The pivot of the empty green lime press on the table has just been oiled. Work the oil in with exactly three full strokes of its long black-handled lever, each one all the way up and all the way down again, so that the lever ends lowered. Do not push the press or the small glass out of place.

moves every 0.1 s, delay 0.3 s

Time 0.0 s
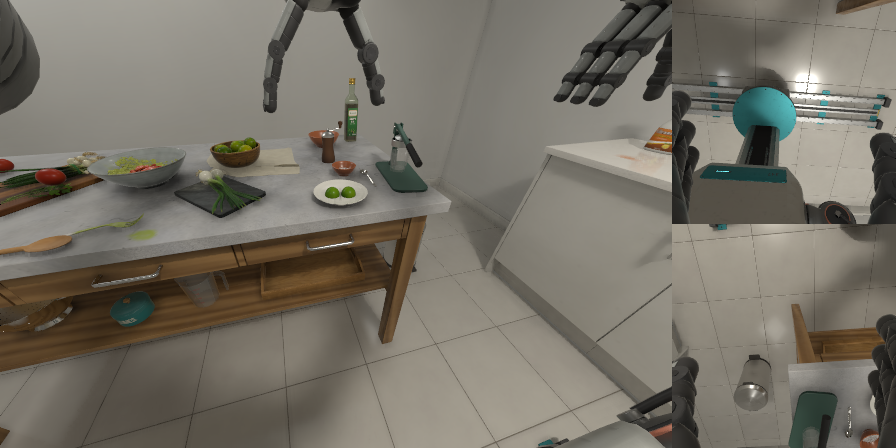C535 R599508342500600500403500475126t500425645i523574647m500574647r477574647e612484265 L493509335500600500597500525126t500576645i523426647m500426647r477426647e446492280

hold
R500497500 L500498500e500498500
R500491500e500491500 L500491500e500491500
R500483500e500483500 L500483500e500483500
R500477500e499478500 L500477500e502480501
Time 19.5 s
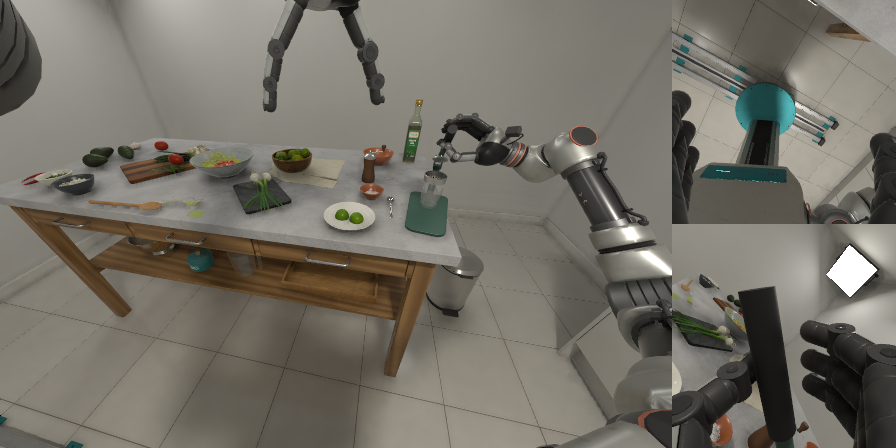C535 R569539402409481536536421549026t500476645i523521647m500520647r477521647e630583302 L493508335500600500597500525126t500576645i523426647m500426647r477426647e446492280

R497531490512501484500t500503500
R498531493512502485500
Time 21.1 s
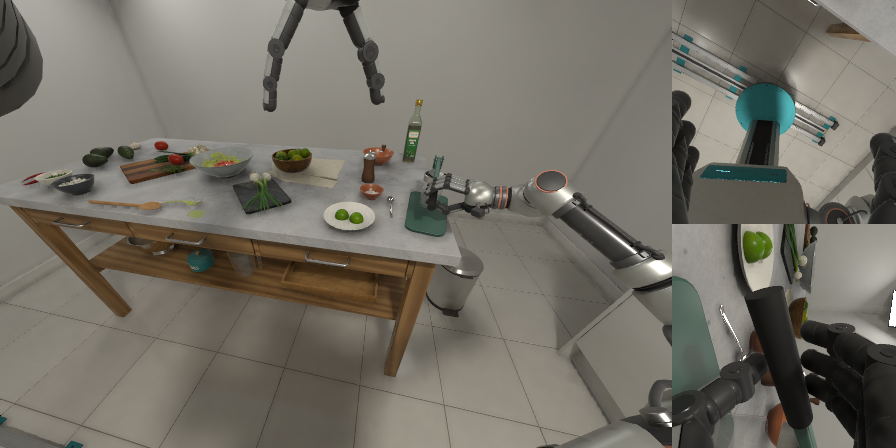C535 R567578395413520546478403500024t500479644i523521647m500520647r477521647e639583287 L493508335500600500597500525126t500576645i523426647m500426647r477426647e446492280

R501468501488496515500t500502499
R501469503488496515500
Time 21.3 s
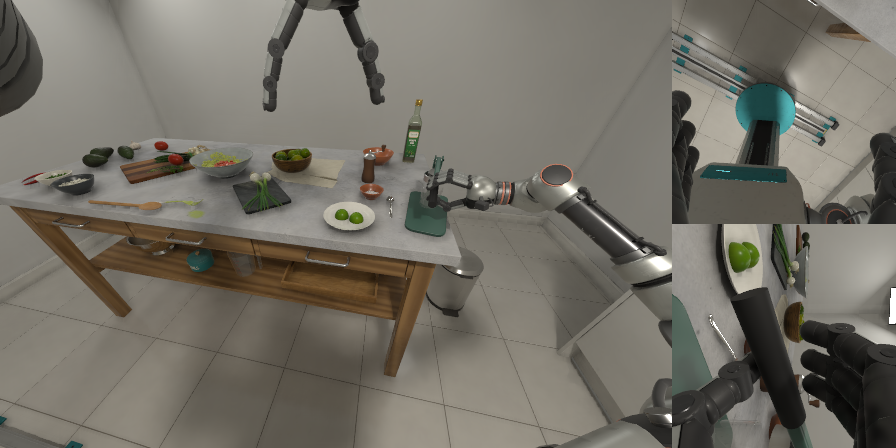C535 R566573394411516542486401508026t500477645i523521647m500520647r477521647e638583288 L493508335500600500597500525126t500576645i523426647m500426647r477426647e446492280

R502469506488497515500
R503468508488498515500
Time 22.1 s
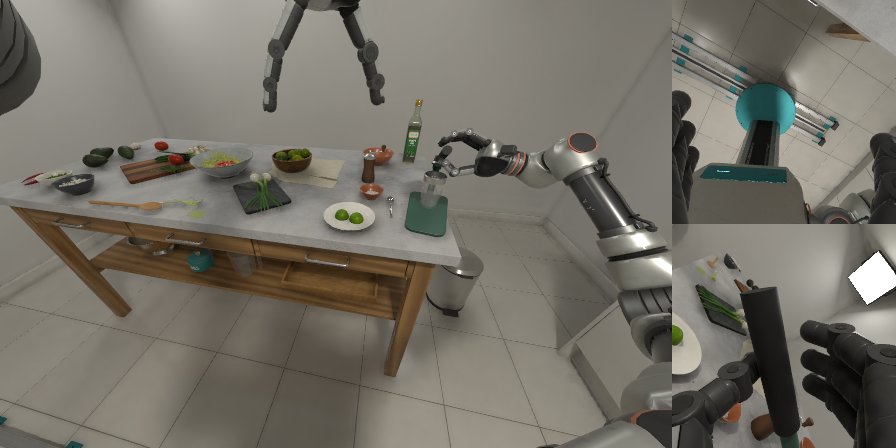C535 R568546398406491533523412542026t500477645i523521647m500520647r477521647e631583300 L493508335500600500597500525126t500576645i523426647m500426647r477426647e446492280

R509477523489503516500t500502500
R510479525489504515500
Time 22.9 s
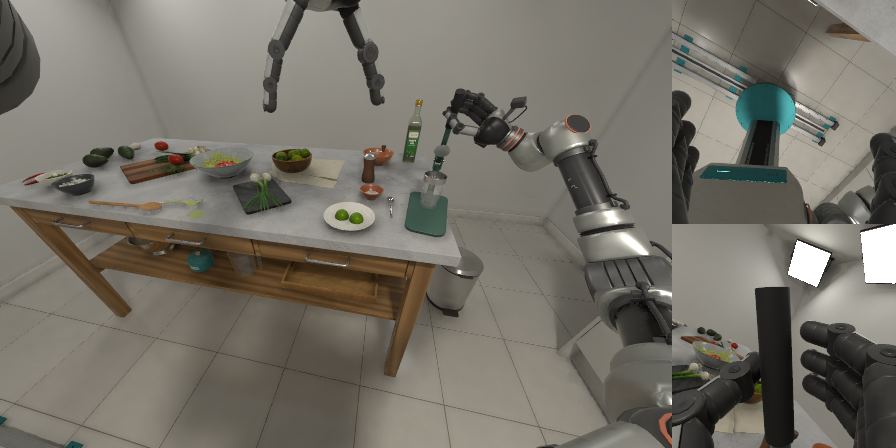C535 R576525417419464547559451564024t500479645i523521647m500520647r477521647e623579312 L493509335500600500597500525126t500576645i523426647m500426647r477426647e446492280

R513498534487509512500
R513501534487509512500e496484506
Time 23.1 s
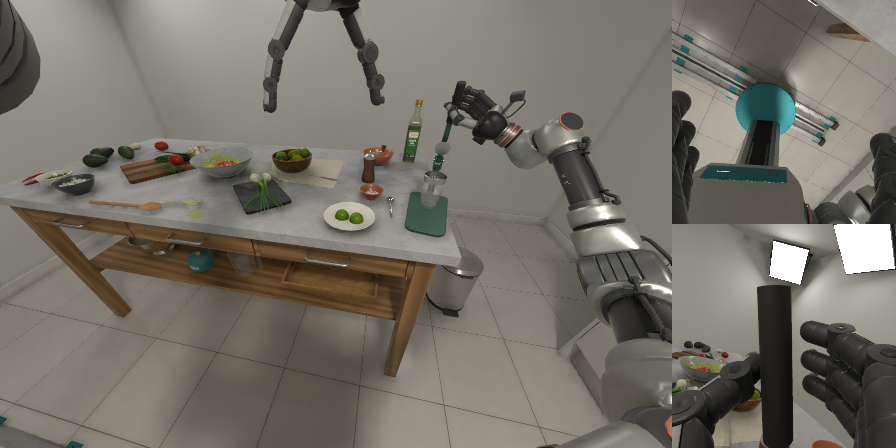C535 R579521425427460555568467565024t500479645i523521647m500520647r477521647e621577314 L493509335500600500597500525126t500576645i523426647m500426647r477426647e446492280

R513504534487510511500t500499500e495483508
R513506532487510510500e495483507
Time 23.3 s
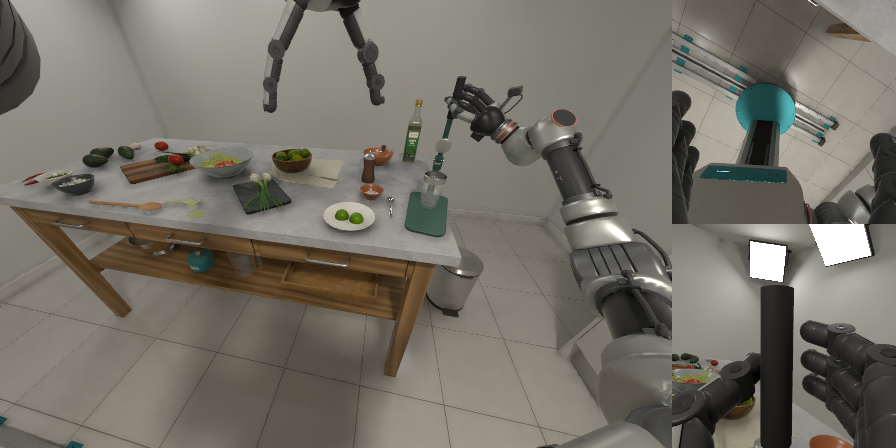C535 R582520433434458563574480564024t500479645i523521647m500520647r477521647e619575317 L493509335500600500597500525126t500576645i523426647m500426647r477426647e446492280

R508504519492507506500
R504502506
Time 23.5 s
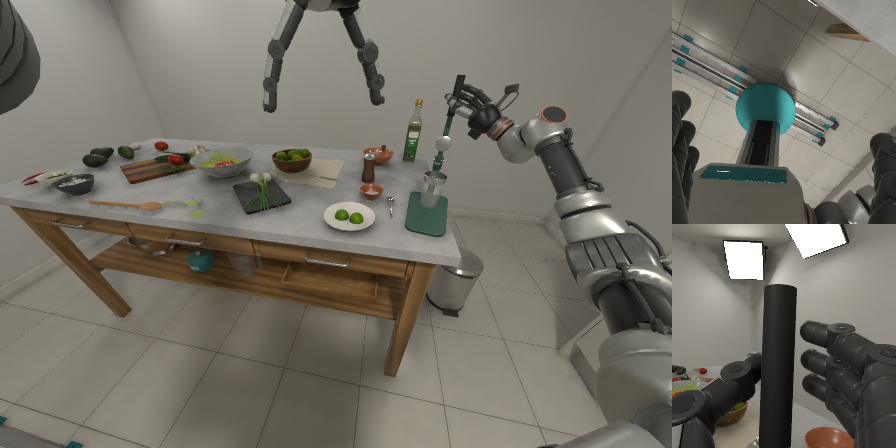C535 R584519439440459569578490562024t500479645i523521647m500520647r477521647e617572319 L493509335500600500597500525126t500576645i523426647m500426647r477426647e446492280

hold
hold
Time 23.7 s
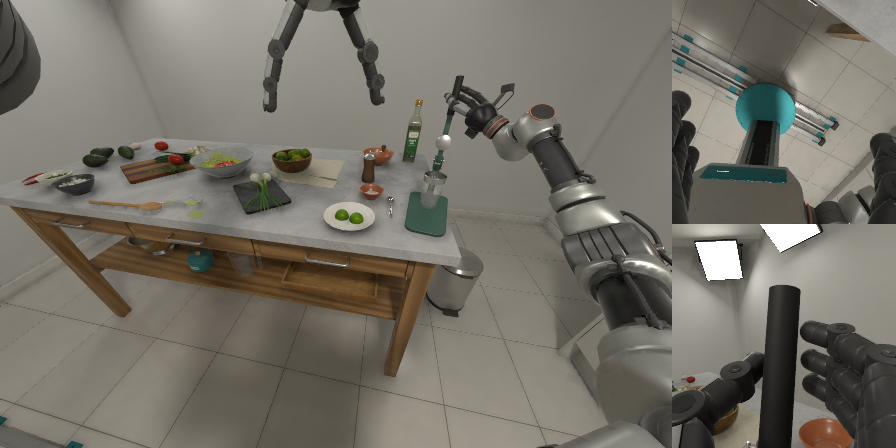C535 R588521448450462578583505555024t500479645i523521647m500520647r477521647e616568321 L493508335500600500597500525126t500576645i523426647m500426647r477426647e446492280

R494497486505496495500
R488495472511492491500
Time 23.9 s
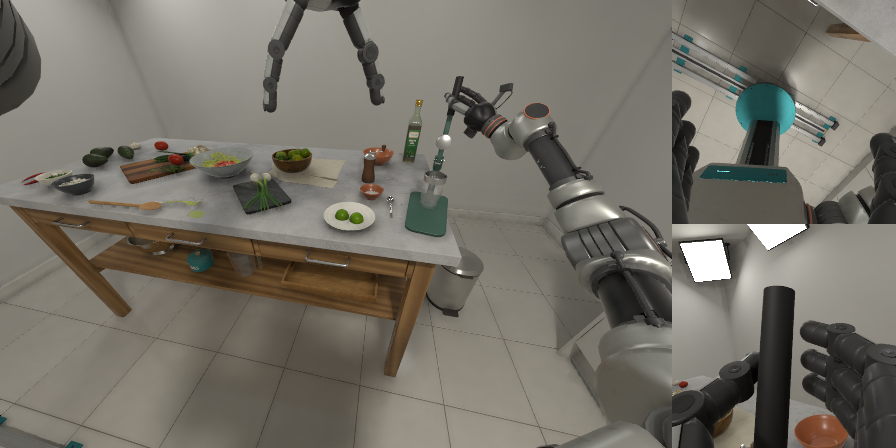C535 R589521449453463580584508553025t500478645i523521647m500520647r477521647e616567321 L493508335500600500597500525126t500576645i523426647m500426647r477426647e446492280

R487496465513491489500
R487498464514491488500
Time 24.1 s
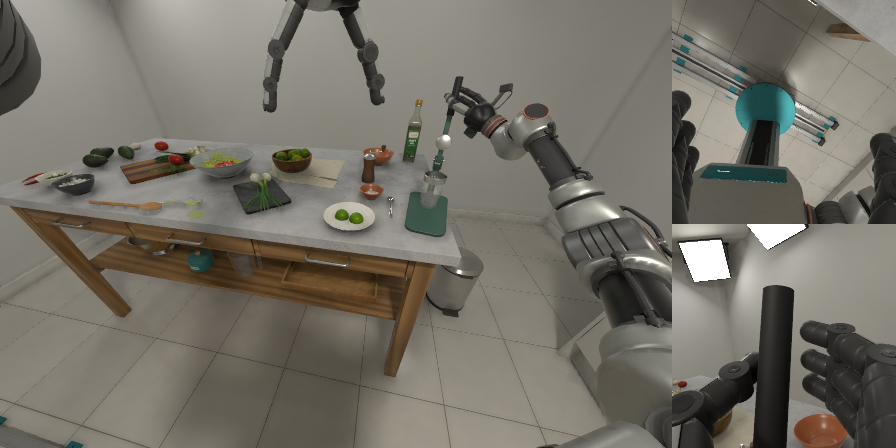C535 R589521450453463580585508553025t500478645i523521647m500520647r477521647e616567321 L493508335500600500597500525126t500576645i523426647m500426647r477426647e446492280

R487501465514491488500
R486505467513491487500
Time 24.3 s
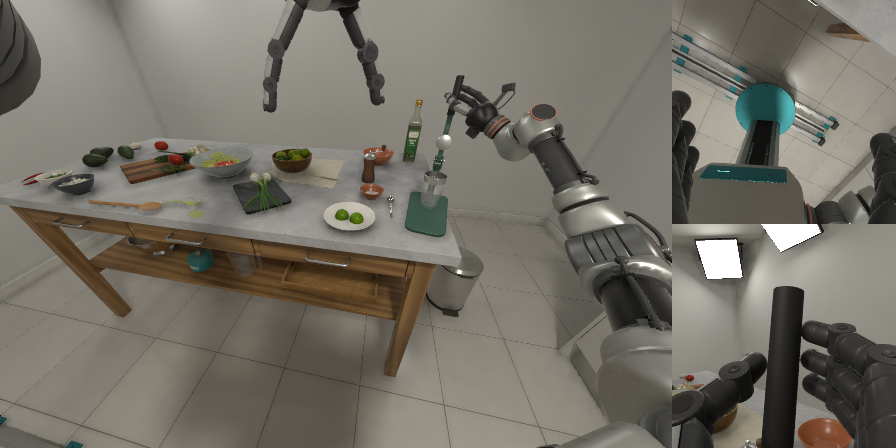C535 R586520443446461575582498558025t500478645i523521647m500520647r477521647e617570319 L493509335500600500597500525126t500576645i523426647m500426647r477426647e446492279

R487509468513492486500
R488511468513493486500e509507489
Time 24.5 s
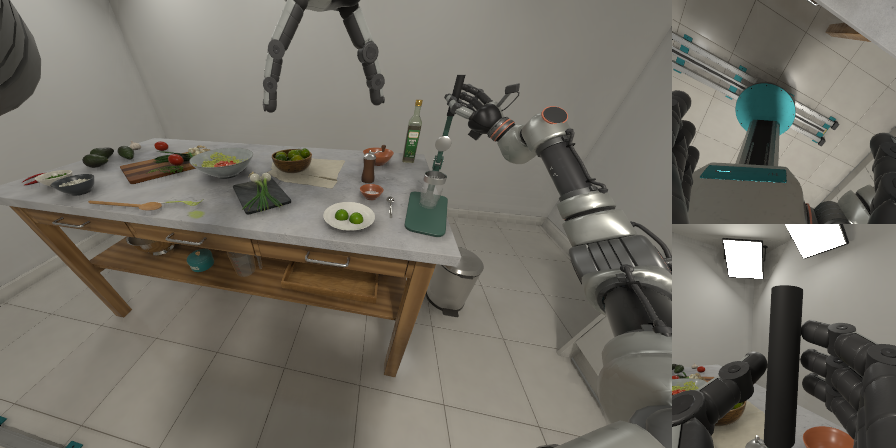C535 R584520438440459569579488561025t500478645i523521647m500520647r477521647e619574317 L493508335500600500597500525126t500576645i523426647m500426647r477426647e446492280

R488513469512493486500
R489516470512494485500
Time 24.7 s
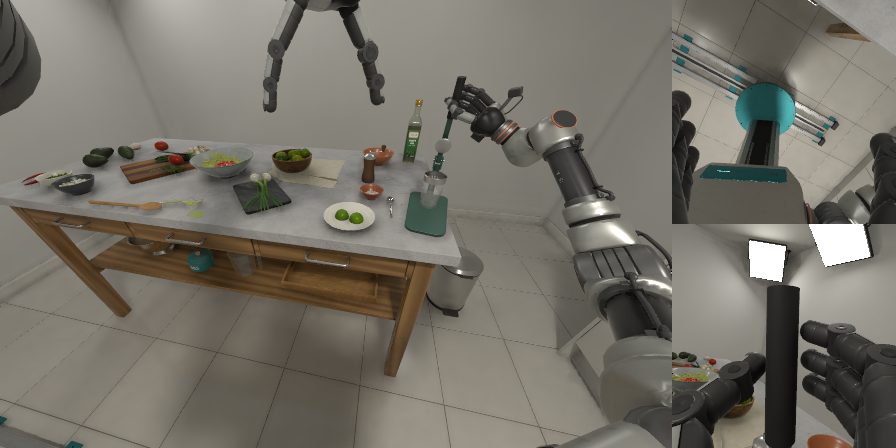C535 R581520430433459561573475563025t500478645i523521647m500520647r477521647e621577314 L493508335500600500597500525126t500576645i523426647m500426647r477426647e446492280

R489519472512495485500
R490521474512495485500
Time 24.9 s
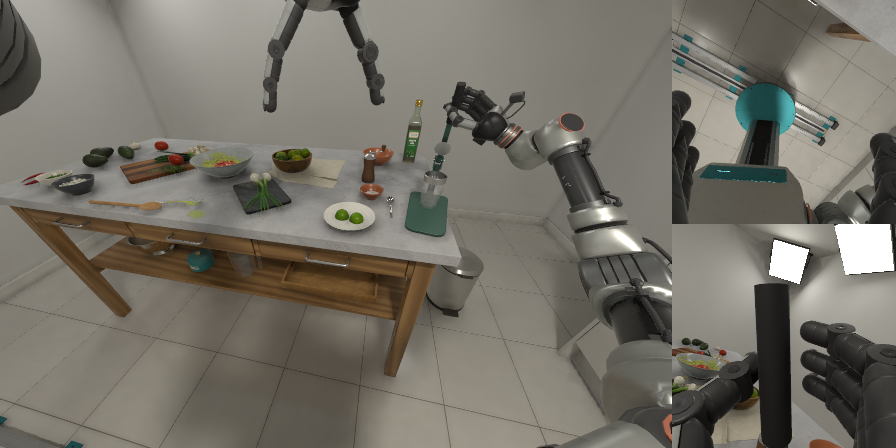C535 R578522423426461554567462564025t500478645i523521647m500520647r477521647e623579312 L493508335500600500597500525126t500576645i523426647m500426647r477426647e446492280

R491523476512496484500
R492524477512497484500
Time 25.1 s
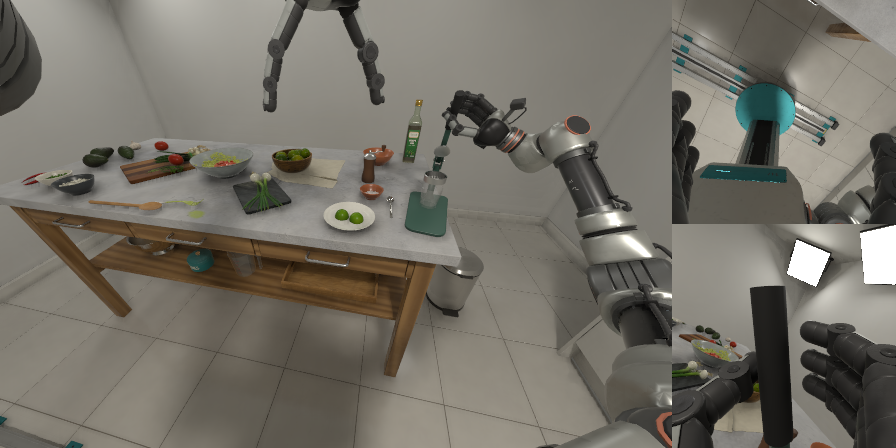C535 R575525416420464548559450563025t500478645i523521647m500520647r477521647e625580309 L493508335500600500597500525126t500576645i523426647m500426647r477426647e446492280

R493526479512497484500
R494528481512498484500t500502500e509501488
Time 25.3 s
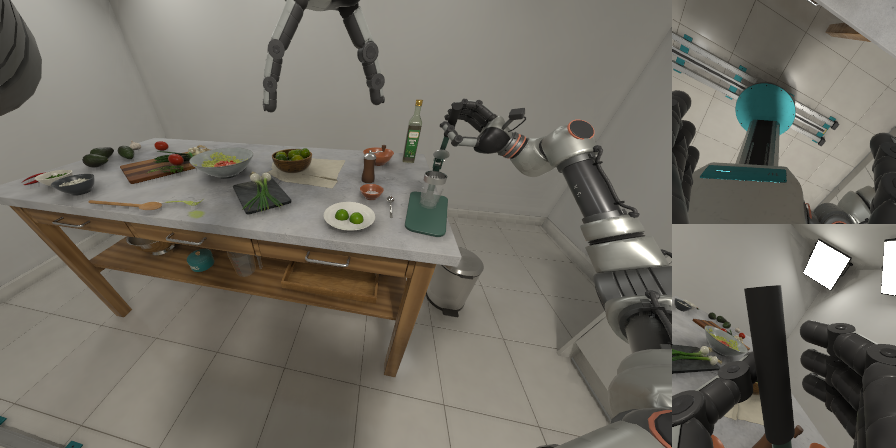C535 R572531409413471541549435558026t500477645i523521647m500520647r477521647e627581306 L493508335500600500597500525126t500576645i523426647m500426647r477426647e446492280

R495529484512499485500e510500486
R495530486513500484500e510499486
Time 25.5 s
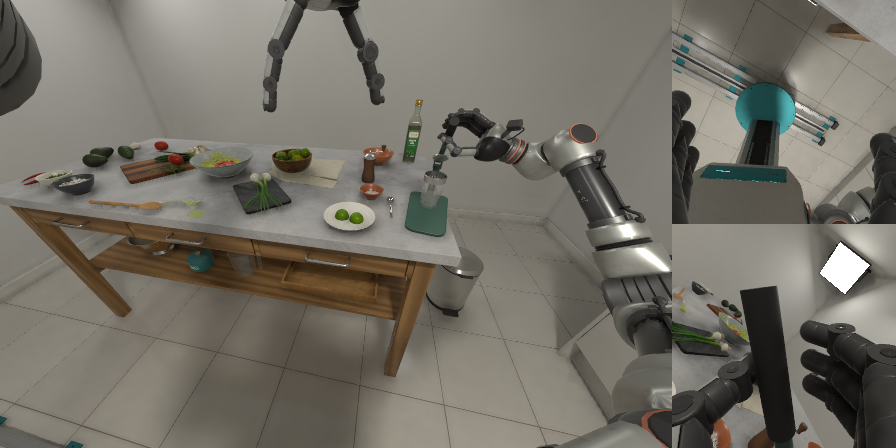C535 R570535405411477538542427554026t500477645i523521647m500520647r477521647e629582304 L493508335500600500597500525126t500576645i523426647m500426647r477426647e446492280

R496530488512500484500t500503499
R497531490512501485500
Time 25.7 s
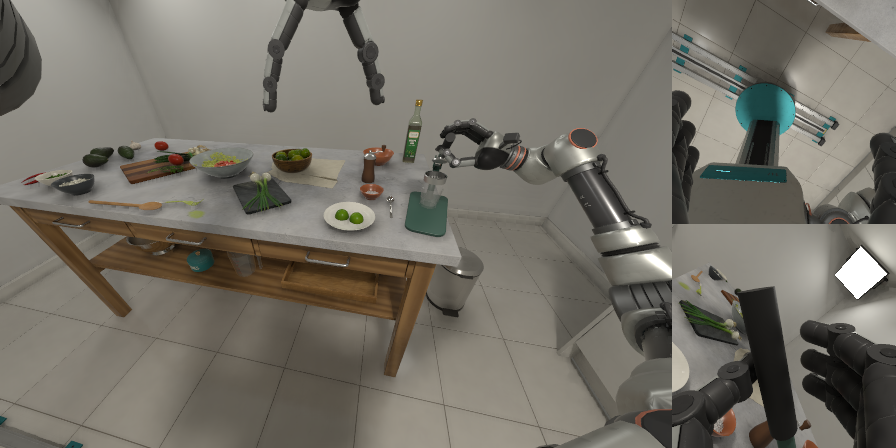C535 R568543400407486535530417546026t500477645i523521647m500520647r477521647e631583301 L493508335500600500597500525126t500576645i523426647m500426647r477426647e446492280

R498531493512502485500
R499531495512503485500
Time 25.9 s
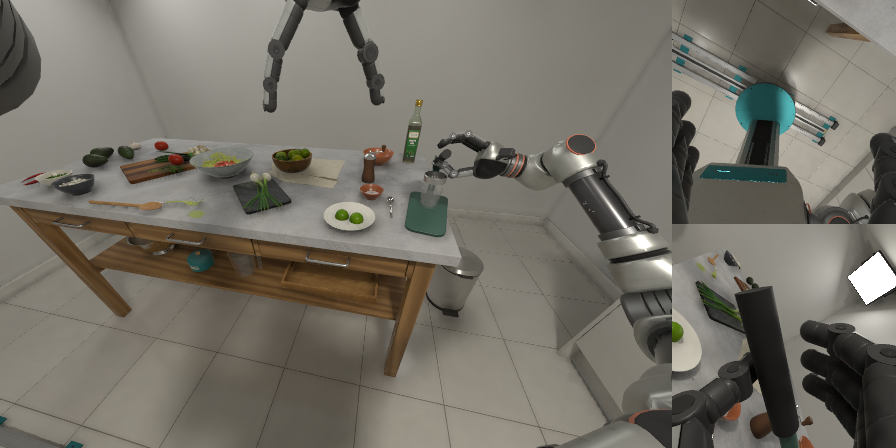C535 R567549397406493534520409537026t500477646i523521647m500520647r477521647e633583297 L493508335500600500597500525126t500576645i523426647m500426647r477426647e446492280

R500531498512503485500t500503499e508497487
R501531500512503485500e507496489
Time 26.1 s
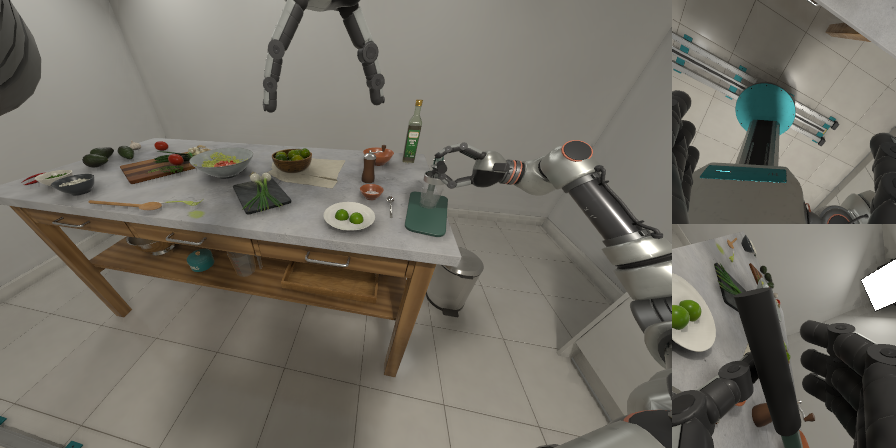C535 R566556395406501534510405529025t500477645i523521647m500520647r477521647e635583294 L493508335500600500597500525126t500576645i523426647m500426647r477426647e446492280

R502531502513504486500e506498489
R502528503512505487500
